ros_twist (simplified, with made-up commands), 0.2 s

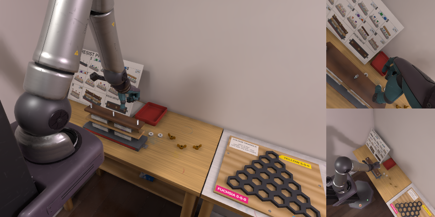R 457 32 171, 1 -3 -100, 98 18 0, 26, tips 17 19 107, 16 76 108, 6 44 74, -10 40 66, -21 39 60. Base. Camera -204 -398 700, 77 30 -56, 41 -91 8

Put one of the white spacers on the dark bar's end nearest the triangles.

twist: {linear: {x: 0.073, y: -0.134, z: -0.047}, angular: {x: 0.06, y: 0.04, z: 0.57}}
gripper: {position: 0.025}
thumb: {thumb_x: -0.004, thumb_y: 0.002, thumb_z: 0.000}
index: {index_x: -0.002, index_y: 0.012, index_z: -0.003}
middle: {middle_x: 0.000, middle_y: 0.000, middle_z: 0.000}
ring: {ring_x: 0.000, ring_y: 0.000, ring_z: 0.000}
little: {little_x: 0.000, little_y: 0.000, little_z: 0.000}
cmd_vel: {linear: {x: 0.000, y: 0.000}, angular: {z: 0.00}}
